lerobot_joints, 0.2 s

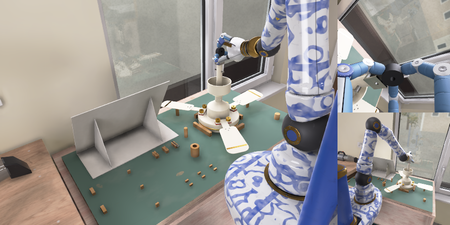R joints 8 10 -30 130 128 45 -83, 564 -211 380, 95 -7 -30, 9 -87 48, 31, tips 0 -25 132, 20 10 132, -21 11 132. Torso joints 570. Base. Camera -172 553 733, 71 -47 -52, -59 -81 -8
{"j1.pos": 8.2, "j2.pos": 10.4, "j3.pos": -30.2, "j4.pos": 130.0, "j5.pos": 127.5, "j6.pos": 44.8, "j7.pos": -83.3, "grip.pos": 22, "thumb_x.pos": 0.0, "thumb_y.pos": -24.9, "thumb_z.pos": 132.2, "index_x.pos": 20.1, "index_y.pos": 10.4, "index_z.pos": 132.3, "middle_x.pos": -20.6, "middle_y.pos": 11.0, "middle_z.pos": 132.2, "t1.pos": 570.1, "forward.pos": 0.0, "left.pos": 0.0, "turn_left.pos": 0.0}

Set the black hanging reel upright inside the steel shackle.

{"j1.pos": 8.1, "j2.pos": 11.1, "j3.pos": -30.1, "j4.pos": 129.6, "j5.pos": 128.1, "j6.pos": 44.9, "j7.pos": -83.4, "grip.pos": 11, "thumb_x.pos": 0.0, "thumb_y.pos": -19.9, "thumb_z.pos": 130.1, "index_x.pos": 16.4, "index_y.pos": 8.4, "index_z.pos": 130.2, "middle_x.pos": -14.8, "middle_y.pos": 6.6, "middle_z.pos": 129.1, "t1.pos": 570.1, "forward.pos": 0.0, "left.pos": -0.1, "turn_left.pos": 0.0}
